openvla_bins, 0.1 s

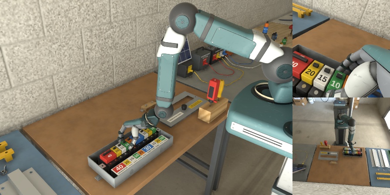R -88 197 1092, -32 93 19, -72 -37 59, 41, tips 16 19 124, 21 74 126, 4 75 125. Base. Camera 1588, 2 -86 -50

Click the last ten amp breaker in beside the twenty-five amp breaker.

128 128 128 128 128 128 131 128 126 128 128 130 128 128 130 128 128 128 128
